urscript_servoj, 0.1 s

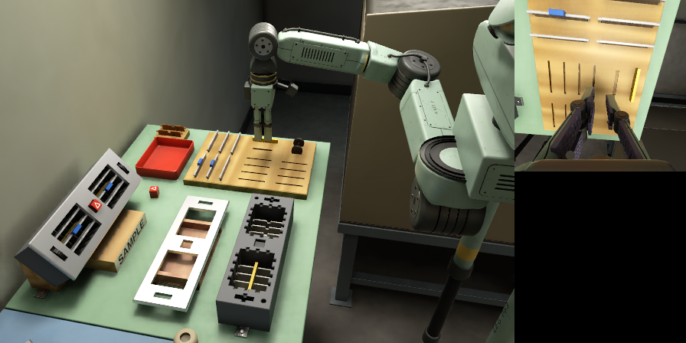R joints 87 103 -77 96 105 -101 6, 629 -311 80, 0 1 -100, 8 -100 -1, 17. Torso joints 585. Base. Camera 428 666 706, 18 -78 -61, -98 -21 -2
servoj([1.5243, 1.7912, -1.3514, 1.6713, 1.8249, -1.7568, 0.1120])
rq_move(219)
set_torso([0.585])
set_base([0.000, 0.000, 0.0000])

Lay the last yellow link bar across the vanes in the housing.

servoj([1.5105, 1.7785, -1.3874, 1.5538, 1.7792, -1.7543, 0.0746])
set_base([0.000, 0.000, -0.0001])
